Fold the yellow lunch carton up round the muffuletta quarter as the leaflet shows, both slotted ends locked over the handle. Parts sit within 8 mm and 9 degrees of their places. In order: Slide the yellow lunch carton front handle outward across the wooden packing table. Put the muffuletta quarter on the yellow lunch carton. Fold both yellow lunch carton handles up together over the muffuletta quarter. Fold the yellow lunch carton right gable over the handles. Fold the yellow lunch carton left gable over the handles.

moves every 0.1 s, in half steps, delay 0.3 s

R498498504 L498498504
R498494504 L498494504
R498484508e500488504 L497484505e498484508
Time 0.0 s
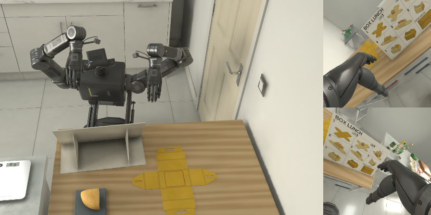C544 R409790598500600500497500400096t515488623i521606624m504606625r487607622l472604602e350791638 L498816608500600500502500600096t515512623i521394624m504394625r487393622l472396602e542811681

R497472510498500499500e499476506 L498470508498500499500e496468516
R498460512e498462508 L497458510e497452523
R498454508498500499500e501458507 L498454508498500499500e498442521
R497446505e505450512 L498448504e495434522
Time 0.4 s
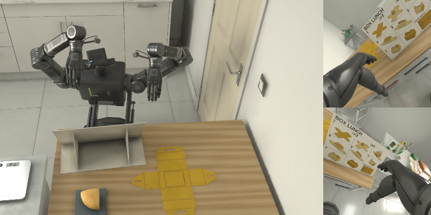C544 R409789598500600500497500400096t515488623i521606624m504606625r487607622l472604602e351791638 L498815608499600500502500600096t515512623i521394624m504394625r487393622l472396602e542810681

R497442501e509448514 L499442502e491432520
R497446501e507450513 L497446501e493436517
R497450501e505452512 L496448503e496438516
R497452501e503452511 L499452502e496440516
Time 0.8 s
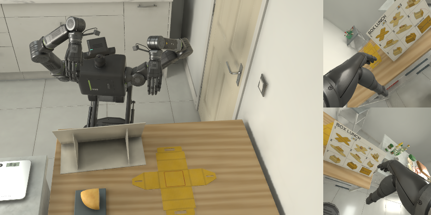C544 R409779600500600499497499400096t515488623i521606624m504606625r487607622l472604602e351782640 L498805609500600499502501600096t515512623i521394624m504394625r487393622l472396602e541798686

R499452502e502452513 L499450502497500501500e496440516
R498456504e501454512 L497454501e499444515
R497454501e501454512 L497454501e496442512
R496452500e503454511 L497452501e494440511
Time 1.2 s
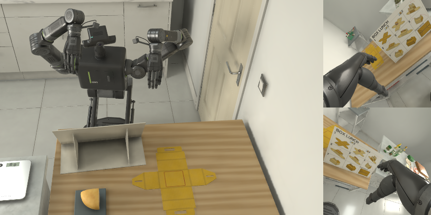C544 R409768600500600499497499400096t515488623i521606624m504606625r487607622l472604602e352772643 L498795609500600499503501600096t515512623i521394624m504394625r487393622l472396602e540785689

R496454500e503454511 L497454501e494442511
R497460501e502456510 L497458501500500500500e497446510
R498458499e503456511 L497456501e496446507
R498456499e504456509 L498456499e496446507
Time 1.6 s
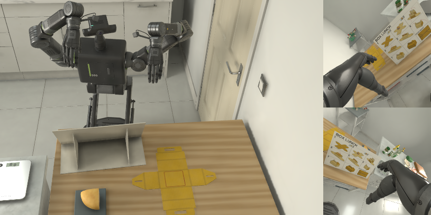C544 R409759600500600499497499400096t515488623i521606624m504606625r487607622l472604602e353763645 L498785609500600498503502600096t515512623i521394624m504394625r487393622l472396602e539774692

R498456499e504456509 L498456499500500500500e497446505
R496456498e504456509 L498456499e497446505
R496456498e504456509 L496454498e495446504
R496456498e507456508 L496454498e495448504
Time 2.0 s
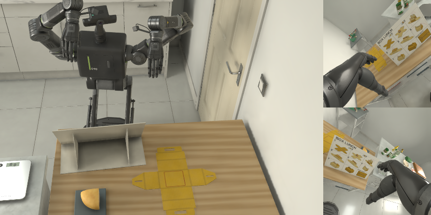C544 R410751600500600499497499400096t515488623i521606624m504606625r487607622l472604602e353754647 L498777609499600499503501600096t515512623i521394624m504394625r487393622l472396602e538763694

R496458498e506458506 L496456498e496450503
R496458498500500500500e506458506 L498458499e496452503
R498460499e504460505 L498460499e499454502
R499460497e504458505 L498458499503500499500e497452501
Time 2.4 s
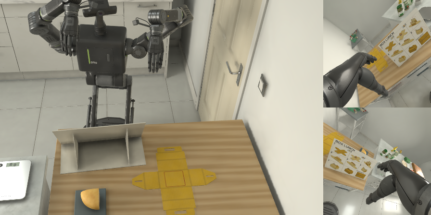C544 R409742599500600499497499400096t515488623i521606624m504606625r487607622l472604602e354745649 L498768609499600499503501600096t515512623i521394624m504394625r487393622l472396602e537752695

R497460496500500500500e503458504 L496458498e497452501
R496466495e499460502 L496464498e499454502
R496474498e496468500 L496474498e504464502
R496484498e496480498 L496484498e504478500
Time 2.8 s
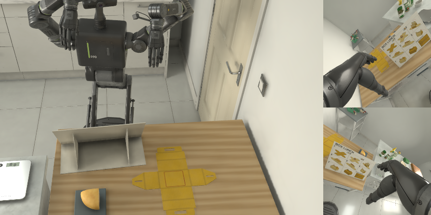C544 R410735599500600499497499400096t515488623i521606624m504606625r487607622l472604602e355737650 L498762608500600500503500600096t515512623i521394624m504394625r487393622l472396602e536742695

R498494499 L499494497
L498498499
R497498501
hold
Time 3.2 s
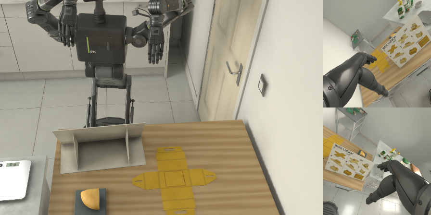C544 R409730598500600500497500400096t515488623i521606624m504606625r487607622l472604602e354731650 L498756608500600500503500600096t515512623i521394624m504394625r487393622l472396602e537735695

hold
L497496501
R502500501502500496500
R510506498504498493500
R520512497505494487500
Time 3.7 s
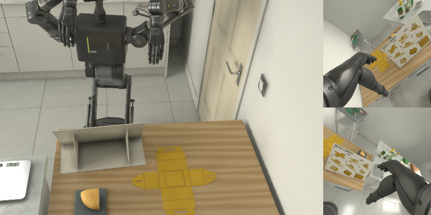C544 R409730598500600500497500400096t515488623i521606624m504606625r487607622l472604602e354731650 L498756608500600500503500600096t515512623i521394624m504394625r487393622l472396602e537735695

R530518495507492479500e490512490
R538522497509490471500e482514491
R546524502513490462500e478518486
R555526507519488456500e476526481
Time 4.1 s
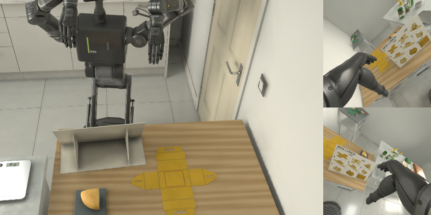C544 R412732598504600502499502400096t515488623i521606624m504606625r487607622l472604602e354732649 L498756608500600500503500600096t515512623i521394624m504394625r487393622l472396602e537735695

R562524515524490450500e475530478
R567522522531490442500e469536477
R569512532542492434500e467540476
R566500537551496430500e465544477
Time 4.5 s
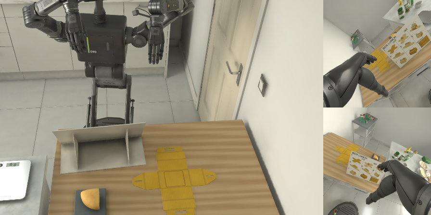C544 R422736598527596511508510401096t515488623i521606624m504606625r487607622l472604602e350735646 L498756608500600500503500600096t515512623i521394624m504394625r487393622l472396602e537735695

R559488543562500426500e463548476
R548474541573502423500e458554478
R531458535584506422500e457558479
R514448521595508424500e455562483
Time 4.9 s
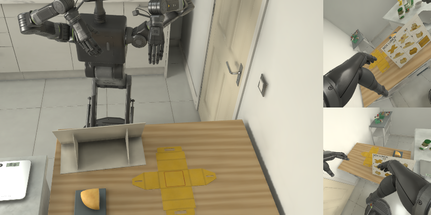C544 R438739605562570536521529407096t515488623i521606624m504606625r487607622l472604602e344743642 L498756608500600500503500600096t515512623i521394624m504394625r487393622l472396602e537735695

R498442504608510424500e456564486
R477444479617512429500e454568489
R459456453627512431500e455570492
R444476430632512434500e454570496
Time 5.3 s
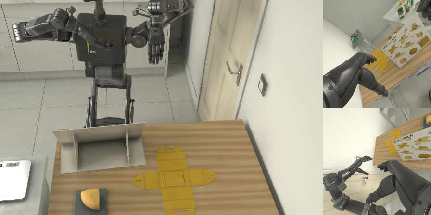C544 R447729612584503554542559431096t515488623i521606624m504606625r487607622l472604602e336754638 L498756608500600500503500600096t515512623i521394624m504394625r487393622l472396602e537735695

R436506407639514438500e453570502
R427540394643514444500e456568506
R426578388645512448500e459568510
R426614395646514451500
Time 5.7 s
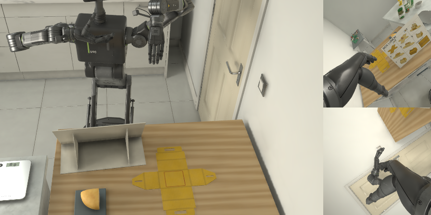C544 R442718605574438525567571476096t515488623i521606624m504606625r487607622l472604602e327767636 L498756608500600500503500600096t515512623i521394624m504394625r487393622l472396602e537735695

R431650412643516456500
R437674435640518463500
R443696463638518467500e465554524
R450702496630520472500e469552524
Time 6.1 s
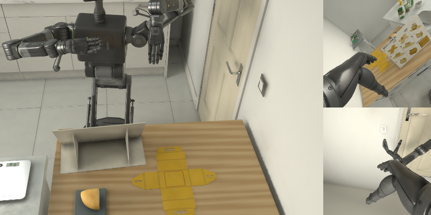C544 R425732578541435436591529529096t515488623i521606624m504606625r487607622l472604602e318780638 L498756608500600500503500600096t515512623i521394624m504394625r487393622l472396602e537735695

R455704526625522478500e467548528
R456694554619522484500e471538530
R460680576611522491500e477534526
R464662594602522495500e480530525
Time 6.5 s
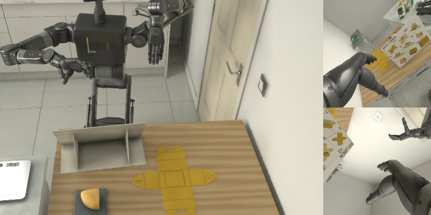C544 R413772568523508403596479521096t515488623i521606624m504606625r487607622l472604602e311791643 L498756608500600500503500600096t515512623i521394624m504394625r487393622l472396602e537735695

R466638602592520501500e481524524
R467616605584518504500e481520524
R469594601571516506500e484518521
R472574596562514508500e488516518
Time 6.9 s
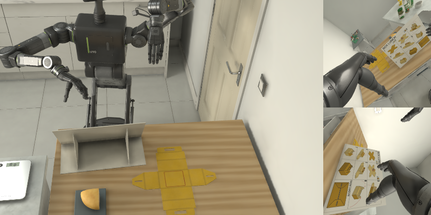C544 R405812583513574433594469484096t515488623i521606624m504606625r487607622l472604602e306799648 L497756608500600500503500600096t515512623i521394624m504394625r487393622l472396602e537735695

R475554582550510508500e490512515
R479538566539508507500e493508512
R485528549528506506500
R491516529519504503500
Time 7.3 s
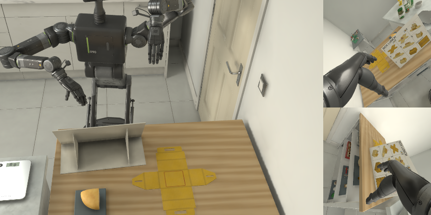C544 R398833605505597477591486461096t515488623i521606624m504606625r487607622l472604602e302803653 L497756608500600500503500600096t515512623i521394624m504394625r487393622l472396602e537735695

R495508513
R498500504
hold
hold
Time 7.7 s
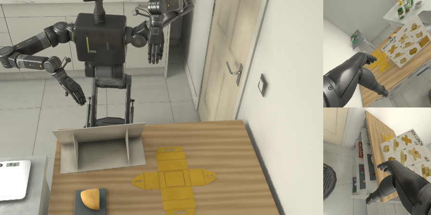C544 R395839616501600497590498456096t515488623i521606624m504606625r487607622l472604602e301804655 L497756608500600500503500600096t515512623i521394624m504394625r487393622l472396602e537735695

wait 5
B500500499
B503501492
B507502481
R499498497502500501500 B512503468
B516504458
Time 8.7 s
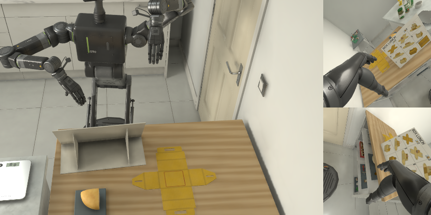C544 R395840617500600500589500455096t515488623i521606624m504606625r487607622l472604602e301804655 L497756608500600500503500600096t515512623i521394624m504394625r487393622l472396602e537735695

B520506447
B522506438
B525506431
B528507424
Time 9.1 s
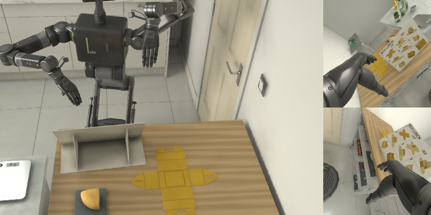C544 R388839616500600500585500448096t515488623i521606624m504606625r487607622l472604602e298804661 L490756598500600500511500599096t515512623i521394624m504394625r487393622l472396602e536735681

B529507421
B530507419
B530507419
R497500501 B529507421
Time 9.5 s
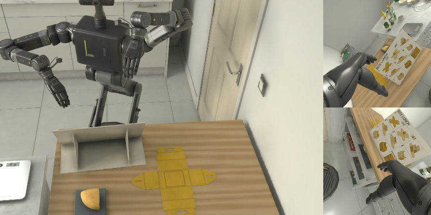C544 R376839613500600500576500434096t515488623i521606624m504606625r487607622l472604602e294804675 L473756579500600500527500596096t515512623i521394624m504394625r487393622l472396602e531735649

B527507425
B525506431
B522506439
B519505447
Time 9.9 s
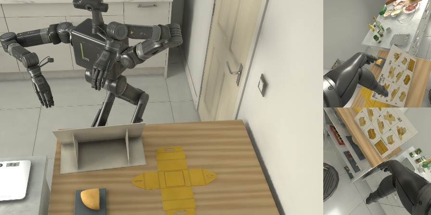C544 R357840614500600500558500419096t515488623i521606624m504606625r487607622l472604602e292804693 L444756558500600500549500587096t515512623i521394624m504394625r487393622l472396602e517735613

B515504458
B511503470
B507502482
hold
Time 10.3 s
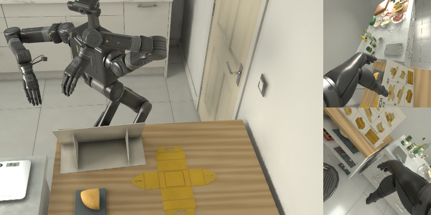C544 R343840618500600500541500409096t515488623i521606624m504606625r487607622l472604602e294804708 L417756546500600500565500576096t515512623i521394624m504394625r487393622l472396602e500735587

hold
hold
hold
hold
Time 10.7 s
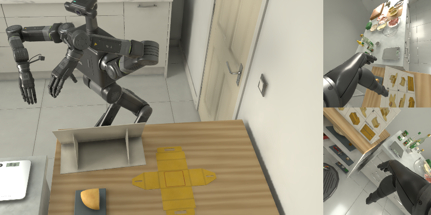C544 R337840620500600500534500406096t515488623i521606624m504606625r487607622l472604602e295804712 L405756543500600500571500571096t515512623i521394624m504394625r487393622l472396602e494735580

hold
hold
Li499500500m500510500r500504501
Li497500500m500534493r500524499l501512505
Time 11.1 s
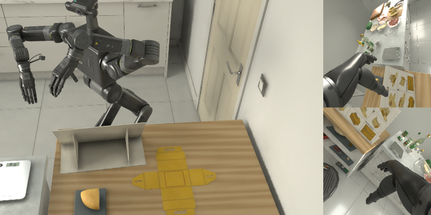C544 R337840621500600500534500406096t515488623i521606624m504606625r487607622l472604602e295804712 L406756543500600500570500571096t515512623i521394624m504394625r487393622l472396602e494735580

Li495500500m501554471r501557481l505543504
Li495500500m502548457r502558455l507562480
Lm502525463r502536452l505548456
Lm501507481r501510466l502520459
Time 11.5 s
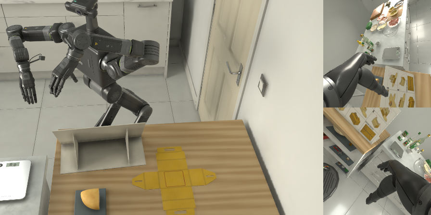C544 R337840620500600500534500406096t515488623i521606624m504606625r487607622l472604602e295804712 L405756543500600500570500571095t515512623i520394624m504409624r487402623l472399604e494735580

Lm500502493l500502478
Lm500500495l501500495
Lm500500496r501500498l501500498
Ll501500498
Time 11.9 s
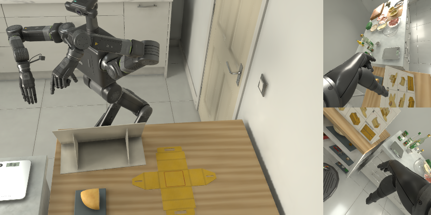C544 R337840620500600500534500406096t515488623i521606624m504606625r487607622l472604602e295804712 L405756543500600500570500571072t515512623i515395624m506456580r489460572l478462568e494735580

Lr500499499
hold
Ll500499499
hold
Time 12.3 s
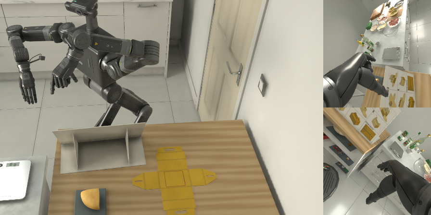C544 R337840620500600500534500406096t515488623i521606624m504606625r487607622l472604602e295804712 L405756543500600500570500571072t515512623i515395624m506456575r490460566l479462562e494735580

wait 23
L540512489504500497500t500497501i500509502
L581526475508502493500t500491502i500514502
L606534466511502492500t500489501i500516497
L609534465511502492500t500488500i500512492
L605532468512502490500t500491497i500511485
L603532468510502490500t500491492i501509486
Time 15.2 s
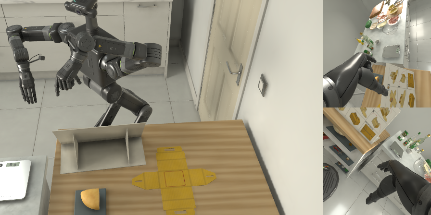C544 R337840621500600500534500406096t515488623i521606624m504606625r487607622l472604602e295804712 L412759541502600503571497571064t515509624i515403626m506456574r490460566l479461560e499739579

L600532469510502490500t500488484i500503492
L602532470510502490500t500490485i500502497
L603534468510502490500t499497499i500502499l500500499
L604534467510502490500t500498503i501506498m500500498r500500498l500500498e523554499
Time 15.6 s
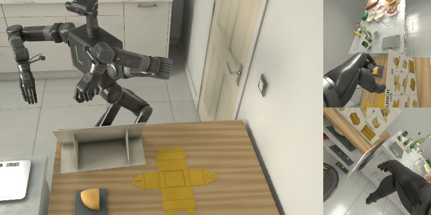C544 R337840620500600500534500406096t515488623i521606624m504606625r487607622l472604602e295804712 L432765535506599510571489569042t515495623i515420613m506456574r490460566l479461560e509754575

L604532467510502490500t500500498i500501499m500500499r500500501l501500500e524528515
L605530469510502490500t500498496i500502499r501500500l501500500e528504533
L604530471510500490500t500502497i500497501m500500501r500500501l500500501e526484541
L604532471510500490500t500502501i500499501e520468544
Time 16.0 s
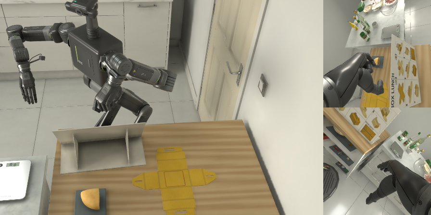C544 R337840620500600500534500406096t515488623i521606624m504606625r487607622l472604602e295804712 L455773528513598517571479567030t515485613i516425607m506456574r490460565l478461559e514768573

L604534471510502490500t501499498i500498501e512462541
L604538471509504491500e507480524
L601542476508504493500t500498497e510504512
L598548482506506494500e512522504
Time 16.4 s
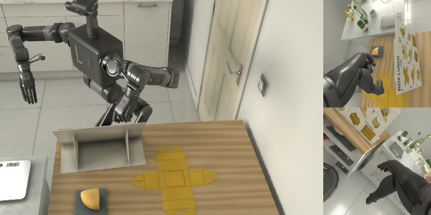C544 R337840620500600500534500406096t515488623i521606624m504606625r487607622l472604602e295804712 L476780522519595524570470564030t516485609i516424608m506456574r490460566l479461560e519766580

L592556492505508496500e516522513
L589564502504512497500
L583570515501514503500
L575578521498516504500
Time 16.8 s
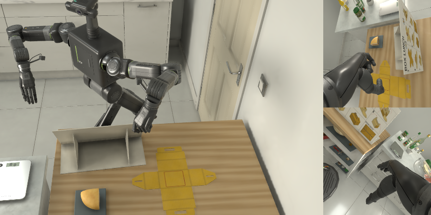C544 R337840620500600500534500406096t515488623i521606624m504606625r487607622l472604602e295804712 L494787518523593529570463561028t516483607i516423608m506456574r490460566l478461560e521766583

L564584534494518506500
L554588542494520508500
L544590550493520512500
L534592555493522514500
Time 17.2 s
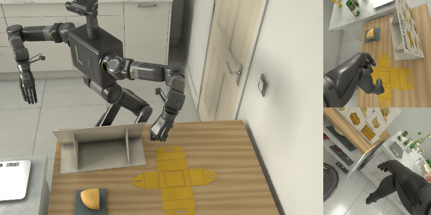C544 R337840620500600500534500406096t515488623i521606624m504606625r487607622l472604602e295804712 L514803519525593528576463553028t516483607i516423608m506456574r490460566l478461560e526771589

L530592559490522515500
L526592561490522515500
L526592561490522515500
L527592560490522515500
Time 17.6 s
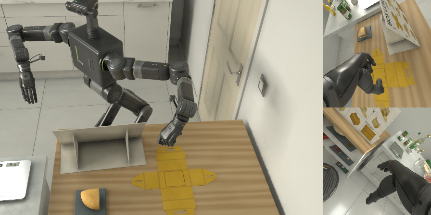C544 R337840621500600500534500406096t515488623i521606624m504606625r487607622l472604602e295804712 L524821528521596521586472543028t516483607i516423608m506456574r490460566l478461560e532778601

L527592560489522517500
L527592560489522517500
L528594562490522515500
L525588559491522513500
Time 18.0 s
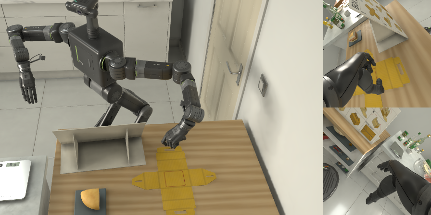C544 R337840621500600500534500406096t515488623i521606624m504606625r487607622l472604602e295804712 L530840540513599511594484531028t516483607i516423608m506456574r490460566l478461560e536787614

L520566544494518511500
L511540526496510507500
L503516511498504504500
hold
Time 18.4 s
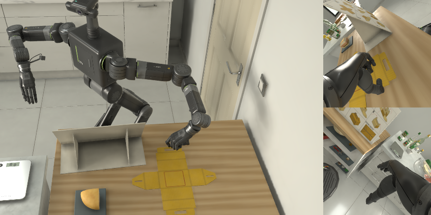C544 R337840621500600500534500406096t515488623i521606624m504606625r487607622l472604602e295804712 L535859552503600502598496517028t516483607i516423608m506456574r490460566l478461560e536798623

hold
hold
hold
hold
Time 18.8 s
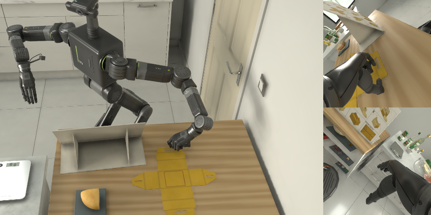C544 R337840620500600500534500406096t515488623i521606624m504606625r487607622l472604602e295804712 L537865555500600500599500512028t516483607i516423608m506456574r490460566l478461560e536802624

L496494500
hold
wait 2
L497508501
L497516501
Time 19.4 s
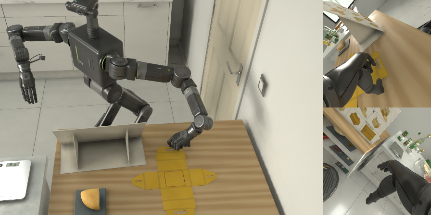C544 R337840620500600500534500406096t515488623i521606624m504606625r487607622l472604602e295804712 L537864555500600500599500513028t516483607i516423608m506456574r490460566l478461560e536802624

L495522502
L495522502
L496520503
L497514501
L498508499
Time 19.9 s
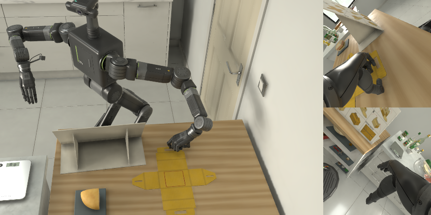C544 R337840620500600500534500406096t515488623i521606624m504606625r487607622l472604602e295804712 L537867555500600500599500513028t516483607i516423608m506456574r490460566l478461560e536803624

L498506499
hold
hold
hold
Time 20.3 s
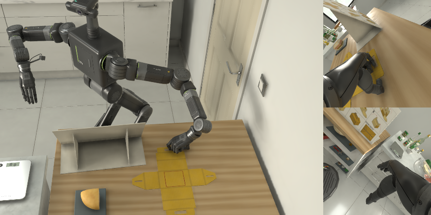C544 R337840620500600500534500406096t515488623i521606624m504606625r487607622l472604602e295804712 L536871555500600500599500513028t516483607i516423608m506456574r490460566l478461560e536805624

Lt501495500i500505500
hold
hold
L497502501t500497500i500504501
Li500504501
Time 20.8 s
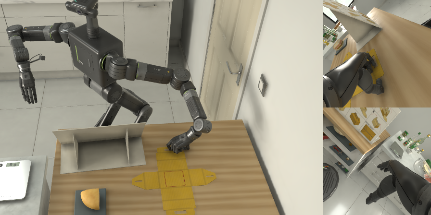C544 R337840621500600500534500406096t515488623i521606624m504606625r487607622l472604602e295804712 L536871555500600500599500513027t516482606i516424607m506456574r490460566l478461560e536805623

Li500504501
Lt500502500i500501500
Lt500499499i500503499m500500499r500500499l501500499
Lt500495498i501506498m500500497r500500497l501500497
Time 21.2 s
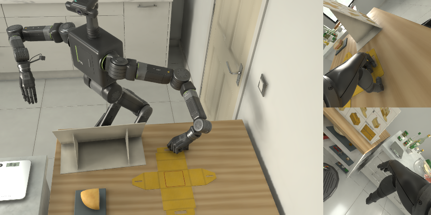C544 R337840621500600500534500406096t515488623i521606624m504606625r487607622l472604602e295804712 L536871555500600500599500513020t516478606i517429607m506456574r490460566l478461560e536805623

Lt500494499
L504500502t500493498i501508498m500500497r500500497l501500497
L511498506i501509498m500500497r500500497l501499497
L526496511t501493498m500500497
L543494518503500499500m500500497r500500497l500500498
